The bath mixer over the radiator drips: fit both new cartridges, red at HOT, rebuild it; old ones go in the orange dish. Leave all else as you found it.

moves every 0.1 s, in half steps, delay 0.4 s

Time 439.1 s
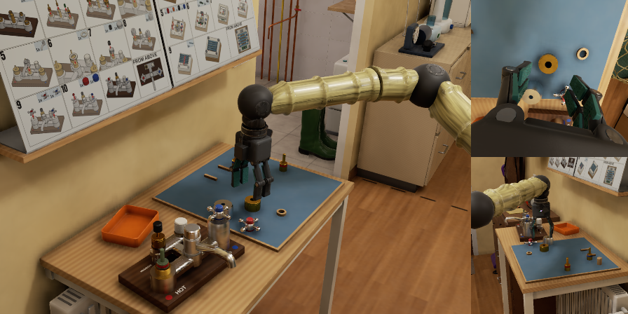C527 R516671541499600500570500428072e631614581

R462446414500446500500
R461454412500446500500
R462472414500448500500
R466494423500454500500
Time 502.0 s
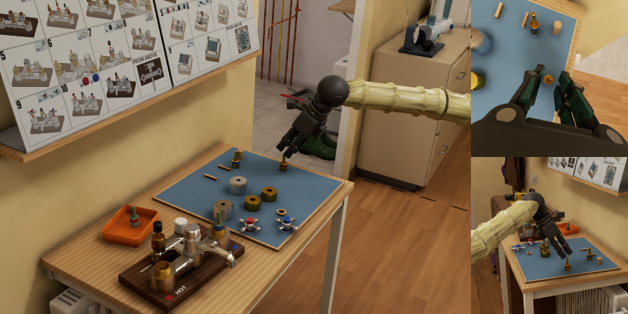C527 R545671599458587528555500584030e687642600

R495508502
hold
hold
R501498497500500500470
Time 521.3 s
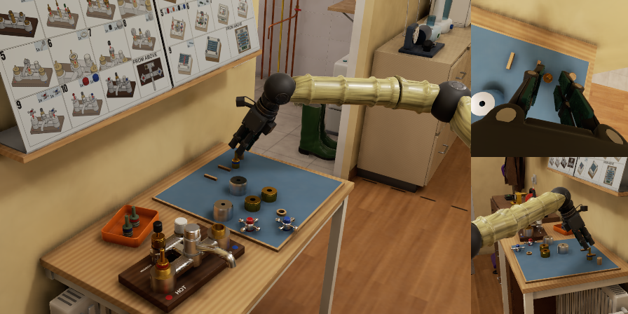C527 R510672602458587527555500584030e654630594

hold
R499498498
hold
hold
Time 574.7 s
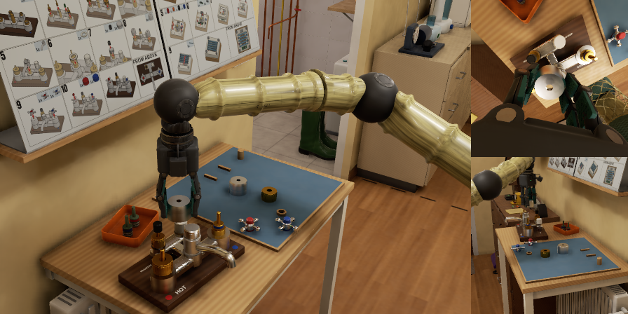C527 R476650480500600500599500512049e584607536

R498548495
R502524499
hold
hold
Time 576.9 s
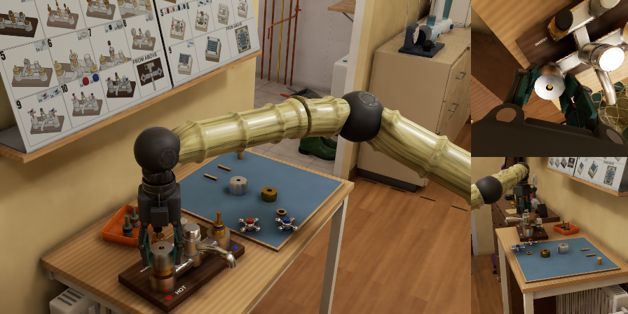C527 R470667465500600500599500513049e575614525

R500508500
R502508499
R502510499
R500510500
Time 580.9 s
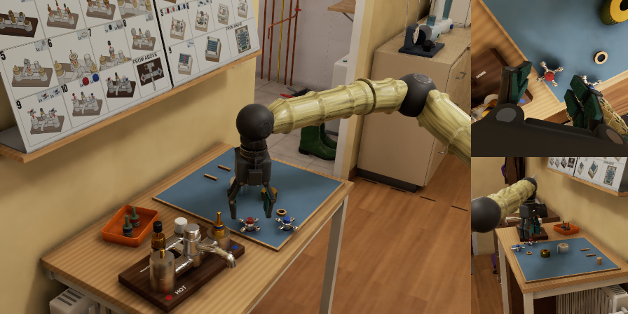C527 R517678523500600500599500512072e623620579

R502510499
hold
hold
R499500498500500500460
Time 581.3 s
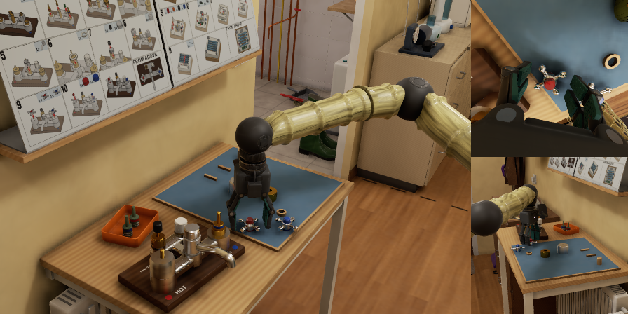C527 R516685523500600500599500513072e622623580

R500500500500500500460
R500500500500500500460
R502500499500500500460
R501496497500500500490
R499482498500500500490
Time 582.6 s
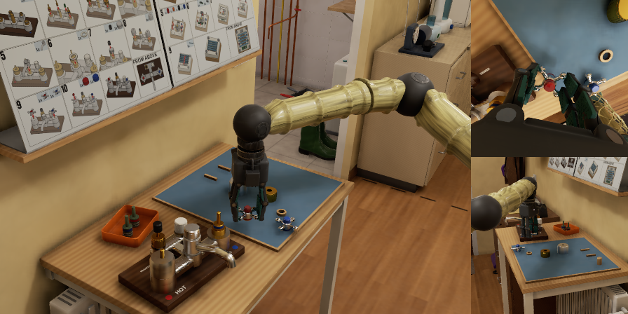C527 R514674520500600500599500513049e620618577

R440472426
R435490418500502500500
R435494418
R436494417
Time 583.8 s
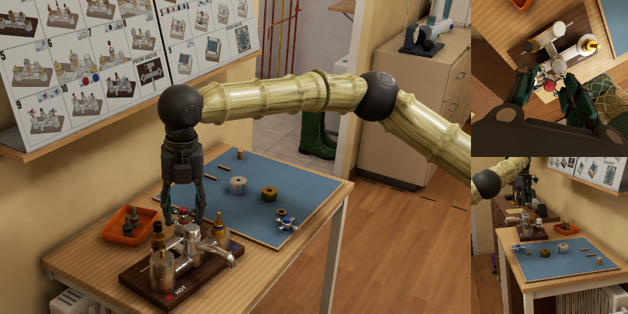C527 R479651475501600500599499512049e583606533

hold
hold
hold
hold
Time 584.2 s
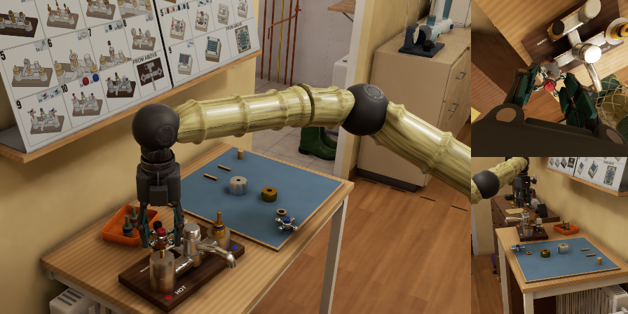C527 R470656465500600500599500512049e576609522

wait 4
R502500499
R502504499
R500508500
R500510500
R500508500
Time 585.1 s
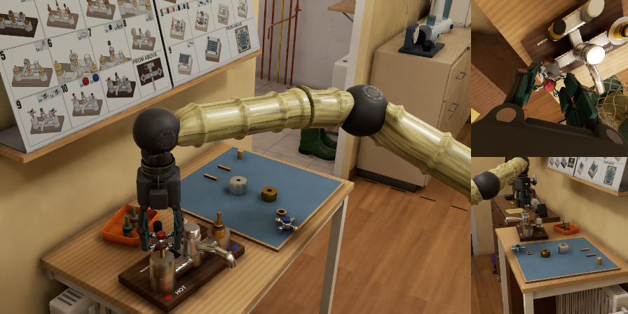C527 R470657465500600500599500512049e575610523

R502508499
R502508499
R500510500
R500508500
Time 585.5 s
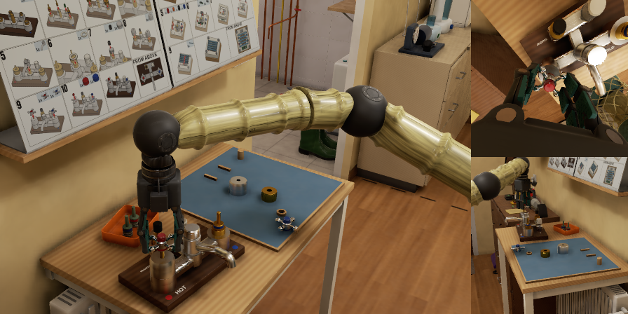C527 R470659465500600500599500512049e575611523

R500508500
R500508500
R502508499
R502506499
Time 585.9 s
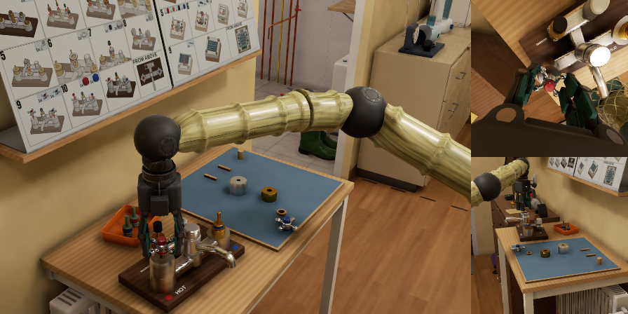C527 R470661465500600500599500512049e575611524

hold
hold
R500510500
R500518500
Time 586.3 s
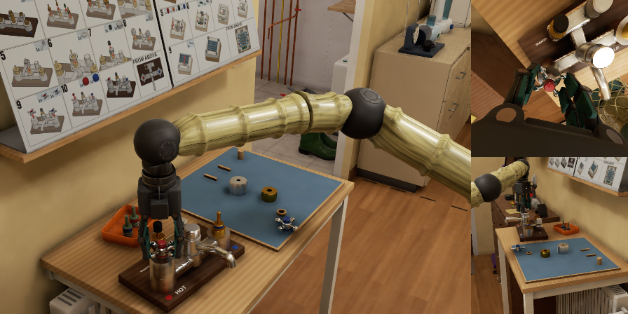C527 R470663465500600500599500512049e575612524

R500526500
R500534500
R498536501
R500534500
hold
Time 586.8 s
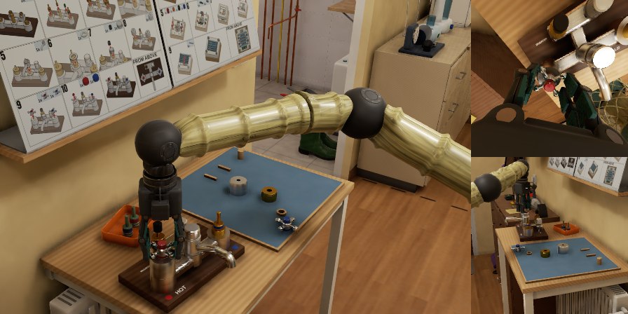C527 R471663465499600500599501512049e575612525

hold
R500514500
R500498500
R500496500
R500494500
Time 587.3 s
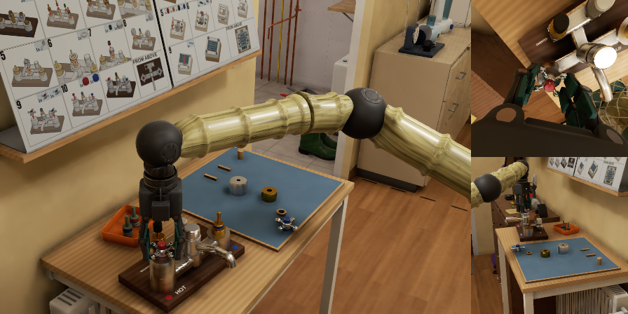C527 R471664465499600500599501512049e575613525

hold
hold
R500498500501500497519
R500500500
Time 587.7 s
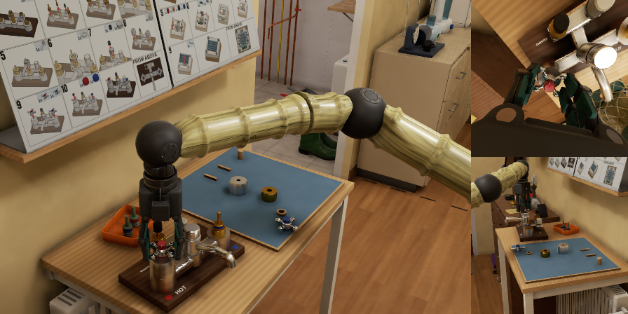C527 R471664465499600500599501512049e576612525

hold
R499498498
R499488498
R502474499
R504452505500504500500
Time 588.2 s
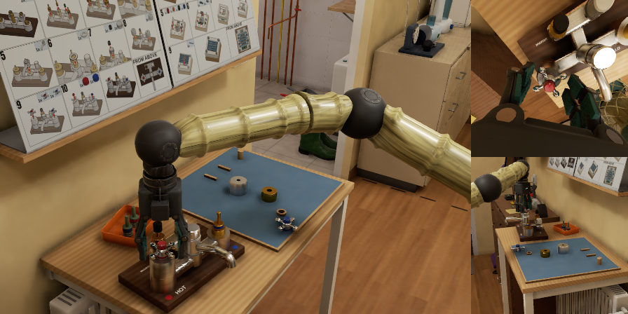C527 R470664465500600500599500512069e575612525

R511438515500510500500
R529450544500518500500
R546474574500526500500
R555492589500530500500
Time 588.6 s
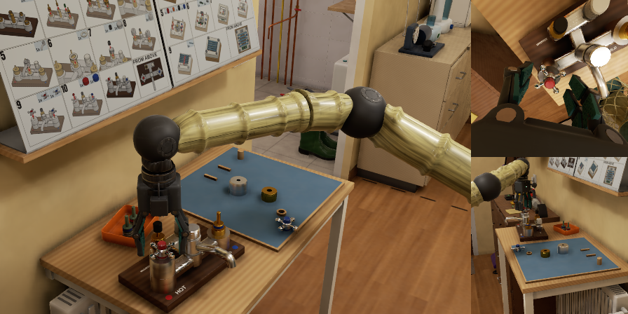C527 R470660465500600500599500512068e575611524

R557502588500530500500
R556508585500530500500
R557512588499530498500
R555512589499528498500
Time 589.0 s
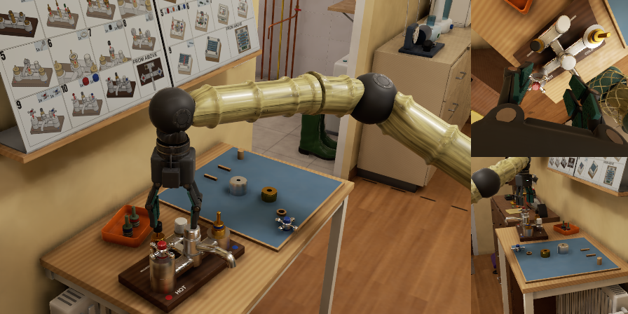C527 R478651477500600500600500496068e582606531

R555512587499528498500
R556514585501530497500e563514566
R556516585502530499500
R555520587500530500500
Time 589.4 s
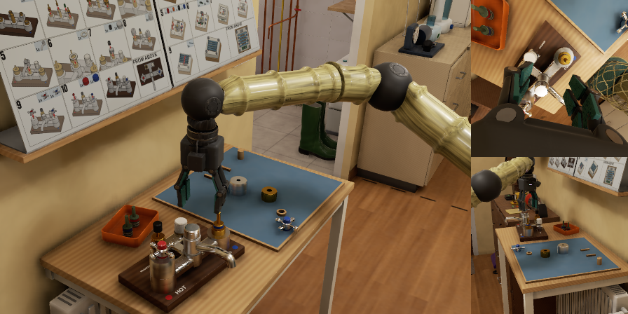C527 R490653496499600500596501474068e595605549

R556522585499530498500
R556524585499530498500
R553522584500528500500
R556522585502528499500
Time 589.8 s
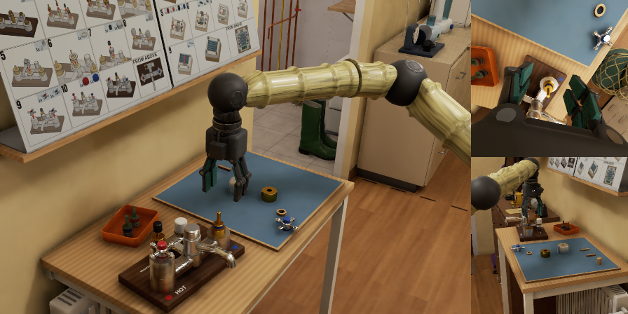C527 R502657515499600500588501453068e610607564

R555522583501530497500
R556524585499530498500
R553524584500528500500
R549534575502528499500
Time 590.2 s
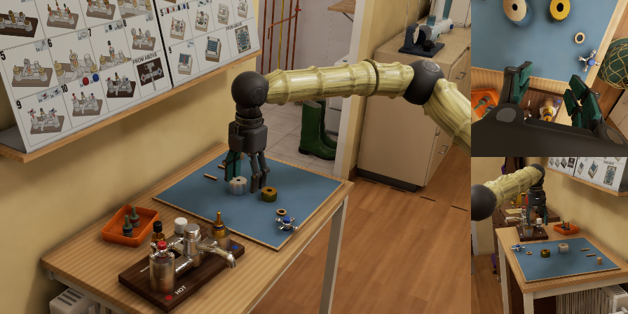C527 R514662534499600500575501434068e625611576

R541544563502526499500e548534529
R523544536499516498500e529530520
R508538512500508500500
R500522500
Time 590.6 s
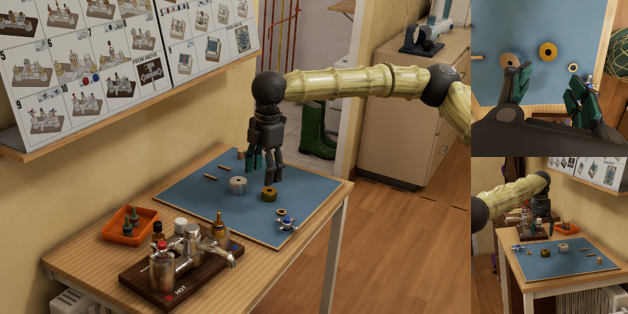C527 R526667553499600500558500419068e640616586

hold
hold
hold
hold
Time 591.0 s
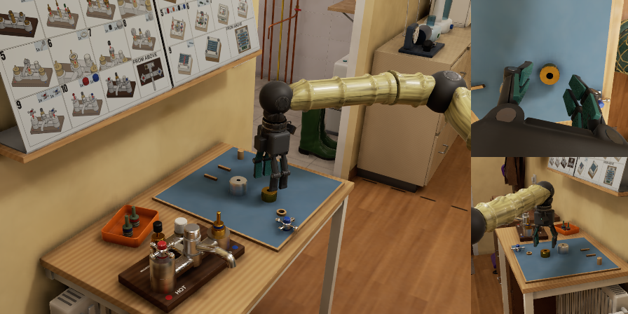C527 R530677560500600500549500413068e647621590

hold
hold
hold
R499512498
R501526497
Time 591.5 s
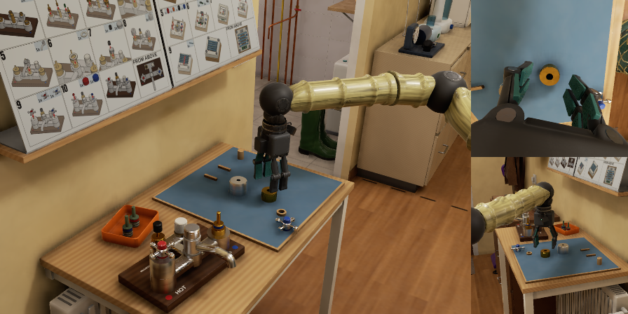C527 R531677560500600500549500413068e647622590

R501538497
R500540500
R500534500
R499522498
R501510497
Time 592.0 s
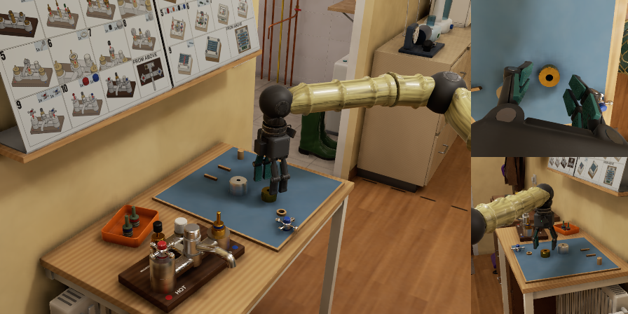C527 R531679560500600500549500413068e647622590

hold
hold
hold
R500500500500500500460
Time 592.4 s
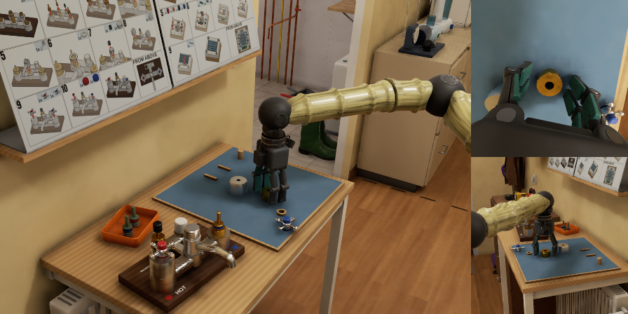C527 R530687560500600500549500413068e647625591

R500500500500500500460
R499498498500500500460
R501498497500500500460
R501500497499500498490
R500498500500500500490
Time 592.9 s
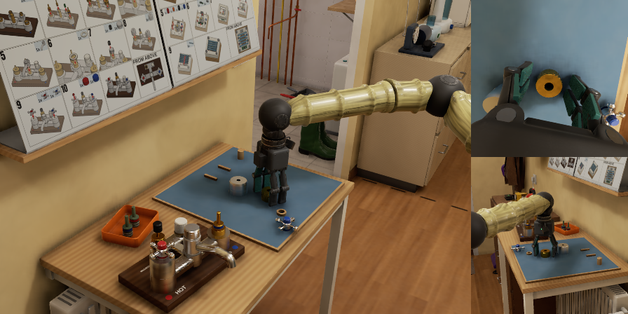C527 R530687560500600500549500413066e647625591

R499488498500494500490
R498472495500484500500
R488456479500464500500
R477448458502438499500
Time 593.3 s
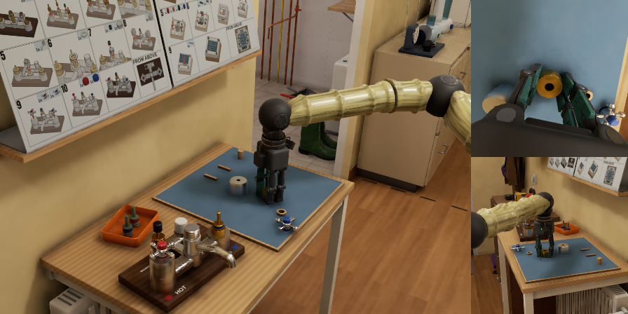C527 R531687560500600500549500413038e647625591

R468446438502418499500e457478478
R462450429500412500500e449484475
R461456428500412500500
R460460426500412500500
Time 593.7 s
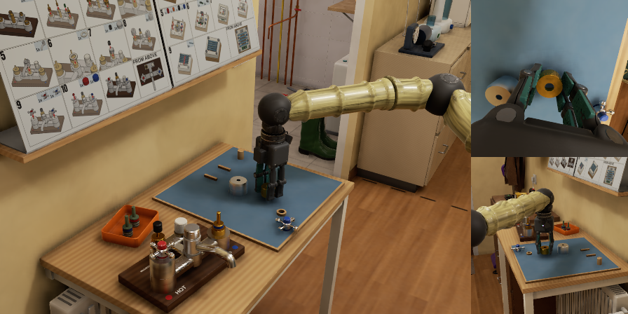C527 R529682558500600499561500421038e646623590

R459460424500410500500
R460460426500412500500
R460460426500412500500
R458458427498410501500
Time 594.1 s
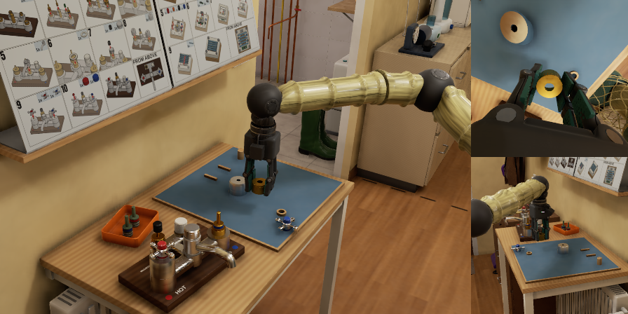C527 R522672544500600500596500473038e635618584

R459458424498410501500e443494462
R460460426501410502500
R458468425501410502500
R458478420500412500500
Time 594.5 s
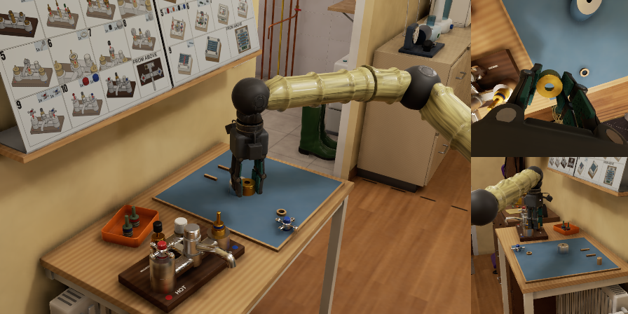C527 R513663528501600500592499540038e622614576

R463506431500418500500
R476544456501432502500
R488560479499454503500
R497554493498480501500
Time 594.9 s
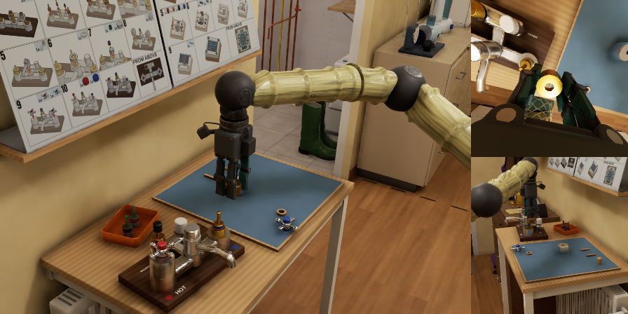C527 R504654512500600500545500589038e610612567

R501532497
R502512499
hold
hold
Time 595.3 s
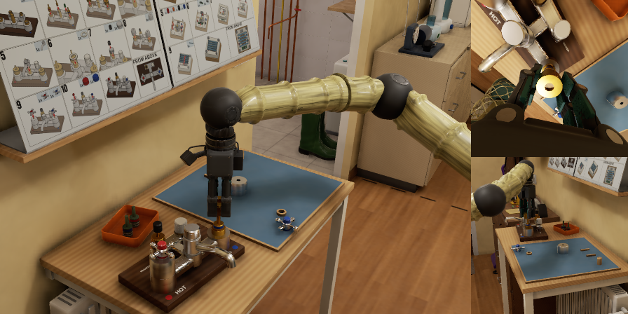C527 R498662501500600500496500600038e601616562

hold
hold
hold
hold
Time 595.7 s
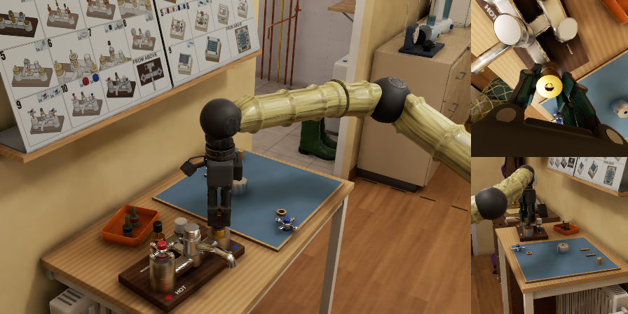C527 R498666501500600500494500600038e601618562

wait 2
R499502498
R499506498
R499510498
R502510499
R502508499
R499508498
R499510498
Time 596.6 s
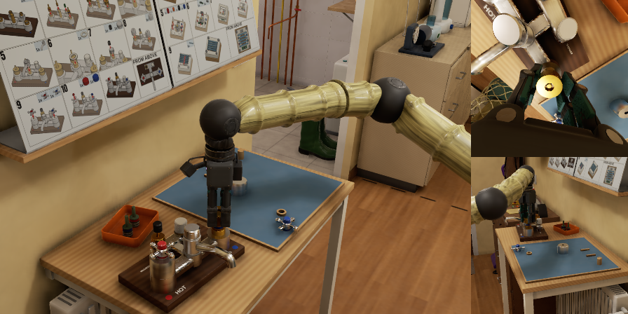C527 R498667501500600500494500600038e601618562

R500510500
R500510500
R502508499
R501508497
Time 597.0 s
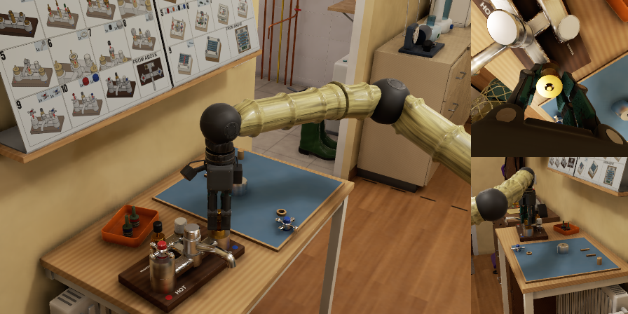C527 R498669501500600500494500600038e601619563

R499508498
R500498500
hold
hold
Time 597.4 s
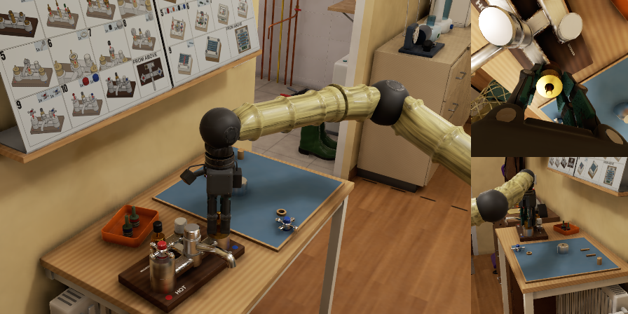C527 R498671501500600500494500600038e601620563

hold
hold
hold
R500498500500504500500
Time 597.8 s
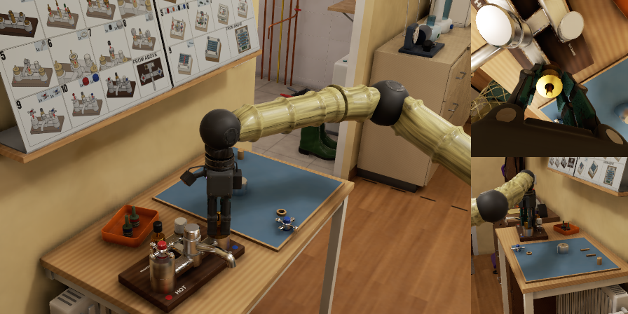C527 R498672501500600500495500600038e601620563

R500500500500522500500
R500500500500548500500
R500500500500576500500
R500500500500594500500
R499500498500602500500
R499500498500604500500
